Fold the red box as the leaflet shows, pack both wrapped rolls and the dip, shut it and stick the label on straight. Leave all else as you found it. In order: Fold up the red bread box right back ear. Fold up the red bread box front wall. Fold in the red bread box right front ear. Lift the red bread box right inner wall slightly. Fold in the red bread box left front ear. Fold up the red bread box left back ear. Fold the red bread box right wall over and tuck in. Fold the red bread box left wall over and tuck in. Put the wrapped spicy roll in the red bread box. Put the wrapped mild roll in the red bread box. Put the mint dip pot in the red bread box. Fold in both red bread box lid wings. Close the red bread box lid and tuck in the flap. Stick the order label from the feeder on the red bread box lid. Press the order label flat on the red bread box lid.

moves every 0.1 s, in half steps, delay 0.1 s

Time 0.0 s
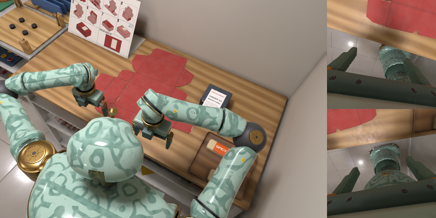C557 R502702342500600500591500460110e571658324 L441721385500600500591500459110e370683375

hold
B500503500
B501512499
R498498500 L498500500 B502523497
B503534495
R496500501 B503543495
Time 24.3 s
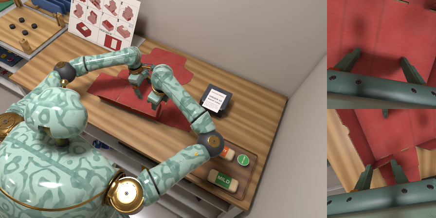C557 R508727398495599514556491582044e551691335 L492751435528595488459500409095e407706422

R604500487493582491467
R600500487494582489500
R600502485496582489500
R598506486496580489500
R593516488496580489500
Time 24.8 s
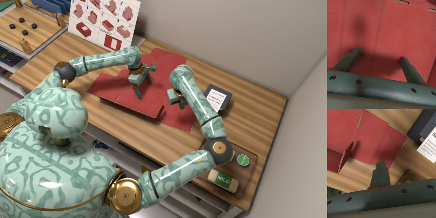C557 R535727395512599506597487521000e555684326 L492751435528595488459500409095e407706422

R579540491494582489500
R562566494495576491500
R549590500497550493500
R540600503499522496500
R522582504
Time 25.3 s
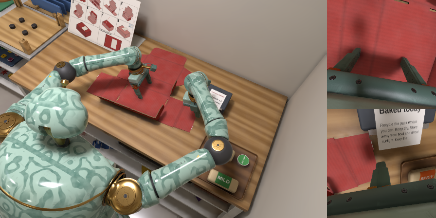C557 R553743393519598492591480463000e555686327 L492751435528595488459500409095e407706422

R504556503
R495528503
hold
R498510502500500502500
hold
hold
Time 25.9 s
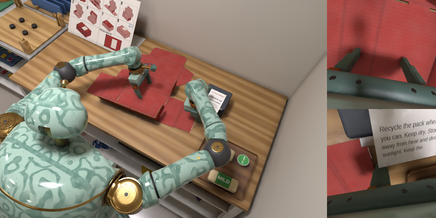C557 R555752394519598492590479461000e556692328 L492751435528595488459500409095e407706422

R491506505
R485504507
R480504511
R480504511
R486502508500498500500
R489498506498498498500
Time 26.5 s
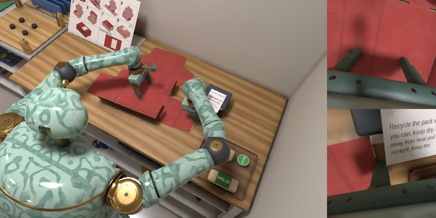C557 R553752394520598491590479461000e555692329 L492751435528595488459500409095e407706422

R489488506497500493500
R489478506496500489500
R485468507496500487500
R478460510497498491500
R471456515505498509500
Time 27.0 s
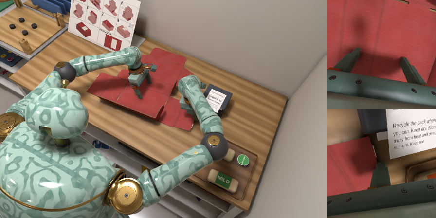C557 R552748395529595487587469462000e552688332 L492751435528595488459500409095e407706422

R464458518513498531500
R458466521522500550500
R449474524528500564500
R443484527526498561500
R441490526520496550500
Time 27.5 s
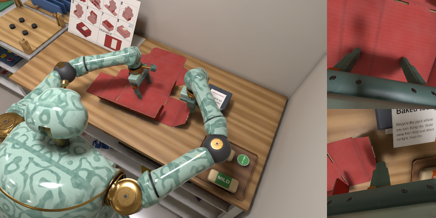C557 R544737398501600500592499460000e554686328 L492751435528595488459500409095e407706422

R456468517514484527500
R472440507509468508540
R459440513509448497540
R439466524512432492540 L498510500
R428488530512424490540 L485470504502500502500
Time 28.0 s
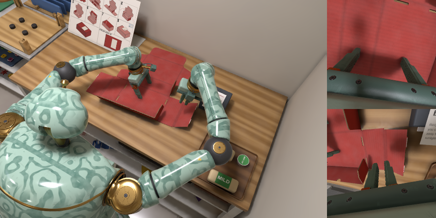C557 R533726402478597508596523483030e554686328 L492751435528595488459500409095e407706422

R426498530512422492500 L467422504505498505460e474444510
R422500529512422492500 L444398492508498503460e451430516
R424506529512424490500 L425410477506500503460
R430524530512424490500 L409436460503500505476
R436540528512424492500 L399454448505500507500
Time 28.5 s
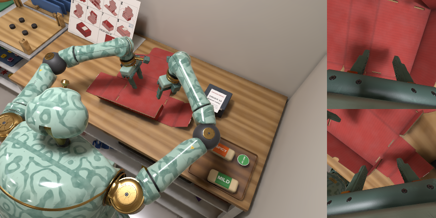C557 R513725410483598505584512553070e546688342 L481734433526596492460503408055e396695425

R450554520514426492500 L395468439505500507500
R459568515512434492500 L395478435503500507500
R461586516507460495500 L397496429503500507500
R461596516504486499500e479574517 L399512428505500507500
R474580508502498500500e486564508 L405528427505500507500
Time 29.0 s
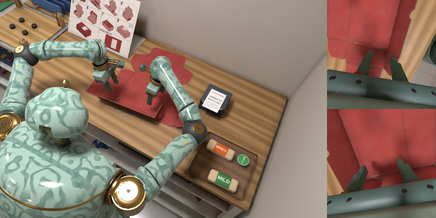C557 R500741416487599505540501592070e539702351 L454727418522598498461506408040e371687426

R492556501 L414544432503500507500
R500530500 L443576456503500507500
L473598479503500507500
L493574495
hold
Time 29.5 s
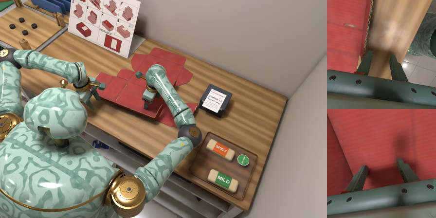C557 R497751418487599506539500592070e537711352 L436743404517599502460509409040e357693424

hold
hold
hold
hold
L504502503
L503502505
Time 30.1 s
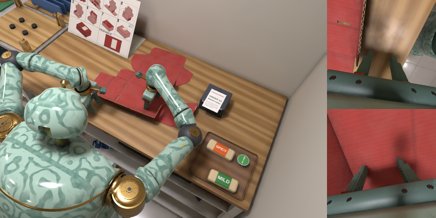C557 R497751418487599506539500592070e537711352 L436746404516599502460509409040e357695425

hold
L502500502
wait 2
L498498510
L499494520502500502500
L504490537
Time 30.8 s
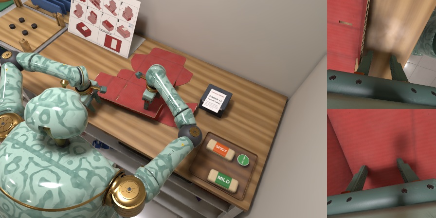C557 R497751418487599506539500592070e537711352 L436746406516599502460509409040e357695425

L514486551500500500516
L520488548
L526492537500500500525
L535496522
L541498509
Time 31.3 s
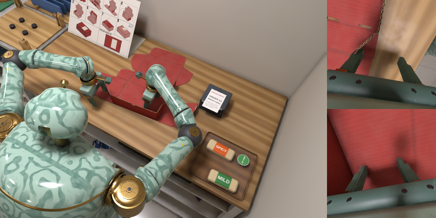C557 R497751418487599506539500592070e537711352 L441743416515599502460508409080e359695425

L551496499
L560494494
L560492482
L554494471500500500480
L555500473
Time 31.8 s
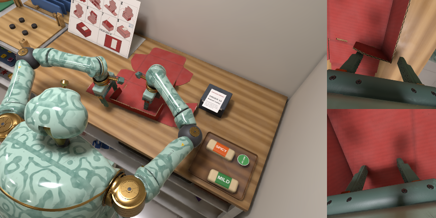C557 R497751418487599506539500592070e537711352 L455741413515599503460509409080e373693427

L555508485500500498460
L539508497500500498460
L518504501500500500477
hold
L504498503498500500534
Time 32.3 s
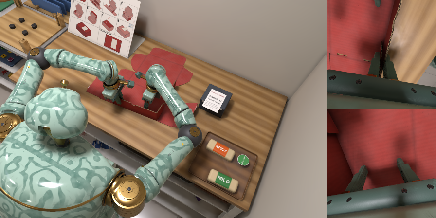C557 R497751418487599506539500592070e537711352 L464742410515599503461509409010e385692427

L503488505
L502470511
L497440528500496500500
L494418548500488500500
L484438568501462504500
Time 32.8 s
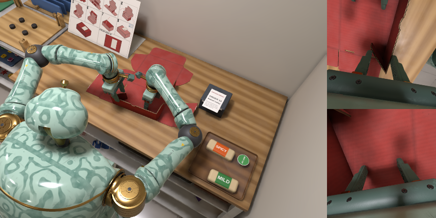C557 R497751418487599506539500592070e537711352 L464733414515599503463509408044e384688426

L475474585503434509460
L472496593504420511460
L471500595505418509470
L472502593505420509500
L470504590504420511500
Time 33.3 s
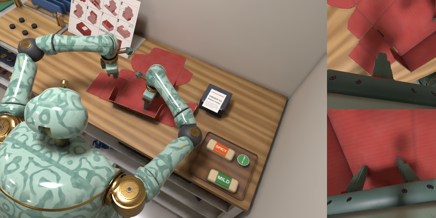C557 R497751418487599506539500592070e537711352 L457727437503599512524511404000e383677423

L473510589504418511500
L477520587504418511500
L483544572504418511500
L492568557504424511500
L499590551505450509500
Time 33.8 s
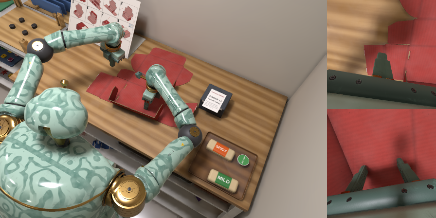C557 R497751418487599506539500592070e537711352 L450733459484598509582518446000e392676422

L503602543503476505500
L503586527
L505560509
L506530499
L504512499
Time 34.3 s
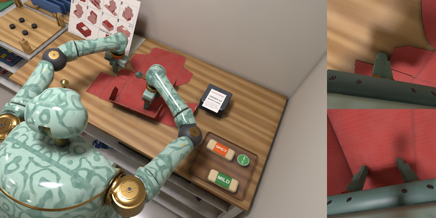C557 R497751418487599506539500592070e537711352 L451752466480598508590522462000e401689423

hold
hold
L513506496
L521504494
L524502492
L517502495
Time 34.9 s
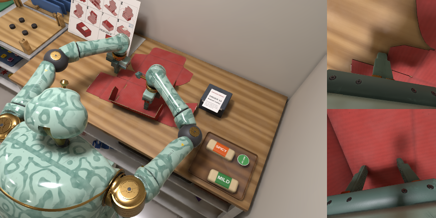C557 R497751418487599506539500592070e537711352 L453752465480598508590522462000e403689422

L513500498500500500500
L511498498502500502500
L509490497503500509500
L509480495504502513500
L515470494506502513500
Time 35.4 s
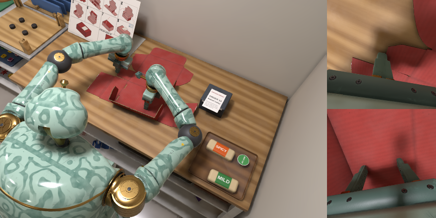C557 R497751418487599506539500592070e537711352 L454751465474596511588528463000e407689421

L520462491505500509500
L526460488495500491500
L533464483487500471500
L540472481478500450500
L548480478472502438500
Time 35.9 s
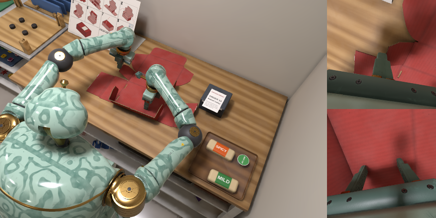C557 R497751418487599506539500592070e537711352 L459740463481598508590520462000e409685419

L557490475472502440500
L564502472476502451500e467516513
L561516476485500467500e491520507
L555524477492500478500e506524503
L552536479493500485500
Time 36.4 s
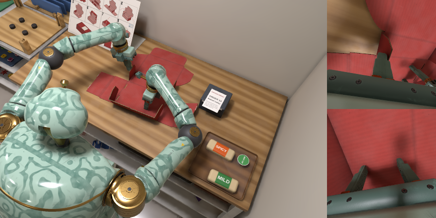C557 R497751418487599506539500592070e537711352 L473739457524597490589474462000e398687423

L552540481494500487500
L550544480
L548544480
L533530487
L513506496
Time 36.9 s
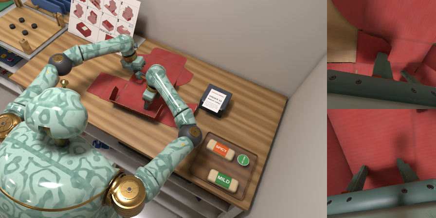C557 R497751418487599506539500592070e537711352 L486749451531594486587467463000e405695422

L500460502500506500500
L497418504504516499540
L495414503523540498540
L495436503539566497540
L489450506536578500540
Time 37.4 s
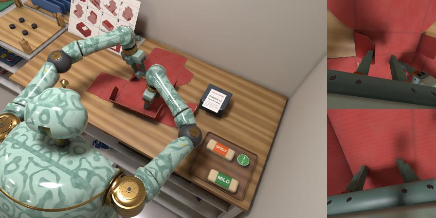C557 R497751418487599506539500592070e537711352 L486735451529595491576471442053e407689421

L480456509527578507540
L467472515522578512527
L456492519520578514500
L452508520520578514500
L456520517518578513500
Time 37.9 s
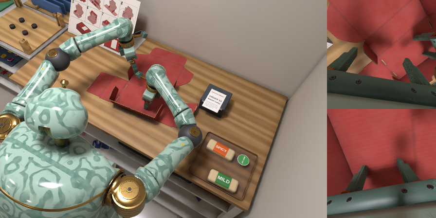C557 R497751418487599506539500592070e537711352 L477727454518598497517494402108e406686421

L467536513516578513500
L480554509512572514500
L493582505496546513500
L500598502482516511500
L500572500485502506500
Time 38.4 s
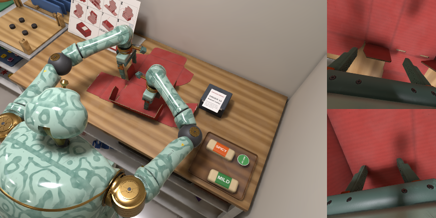C557 R497751418487599506539500592070e537711352 L471742456505600496460498408108e405694422

hold
L500502502
hold
L502498500
R498524500 L499486494500500502500
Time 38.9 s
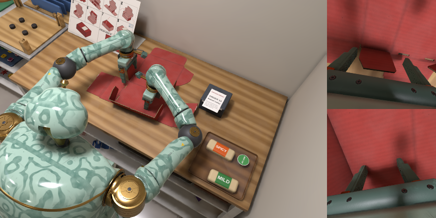C557 R497751418487599506539500592070e537711352 L471747456504600491461494408108e409699421

R498528500 L496470485500502502500
L495462481498502502500
L491460480493500503500
L488460474491500505500
L486458465491500505500
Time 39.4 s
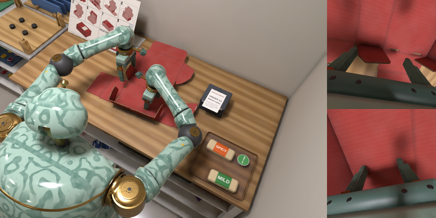C557 R497751417487599506539500592070e537711352 L469739452501599489460491409109e407695422

R500528500 L481466456491500503500
L478478450e453476512
L484492465
hold
L501508496
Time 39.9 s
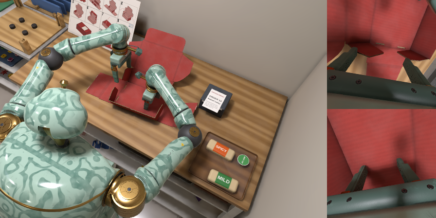C557 R497751417487599506538500592070e537711352 L465731442501599487460488409109e398688424

hold
L499508496
L495502483496498501500
L489498470496496501500
L484500463
L482506462
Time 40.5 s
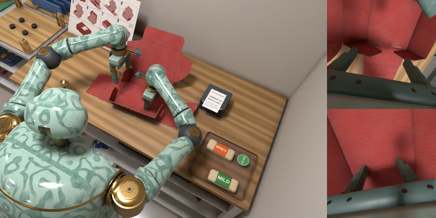C557 R497751417487599506538500592070e537711352 L464730439501599486462488408108e395687424

L484512463495500503500
L486516465493500505500
L487520467489500504500
L489522472489500504492
L494522487
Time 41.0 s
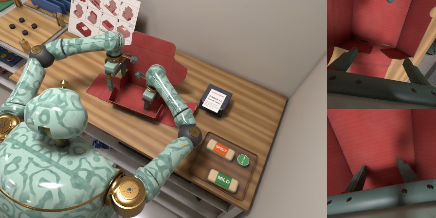C557 R497751417487599506538500592070e537711352 L460731429500599484463485409107e389687425

R502520500 L502520502498500500500
R504480499 L505522509509500495500
R509434495498506502460 L504526511515500494500
R522396492497524506460 L503522507511500498500
R535390486492544509460
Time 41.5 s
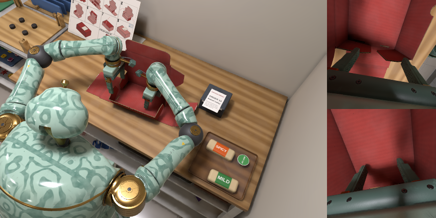C557 R497745417487599505540501592059e538706352 L459734428503599490462491408100e386689426

R556406479488558512470
R574422472485564514500
R589444465487568514500
R600466462488568512500
R606494463485566514500
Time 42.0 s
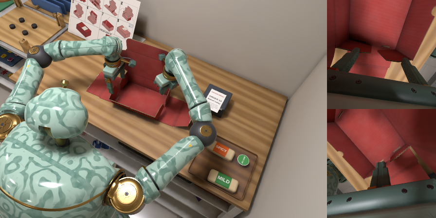C557 R513722410479598505579514559000e546688342 L459734428503599490462492408100e386689426

R605514465485566514500
R607522466485568514500
R607526466488568512500
R601536469488566512500
R590552475488562512500
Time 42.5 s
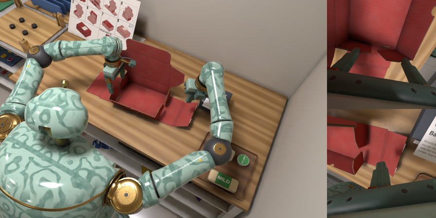C557 R542724401470595509595530498000e556689326 L459734428503599490462492408099e386689426

R554578493490544508500
R519596507495524503500
R502566511
R499524506
R498502502500500500500
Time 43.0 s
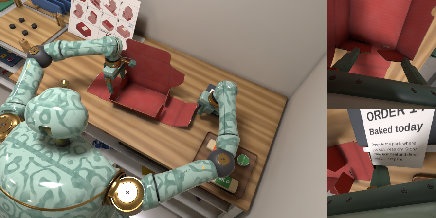C557 R554742398468594513587535464000e559698321 L460734428502599490462492408099e386689426

hold
R496506501 L500520502500502500496
R477534502 L501522506
R455556502498500500500 L501526508498502502500
R441526510 L502526511500502502500
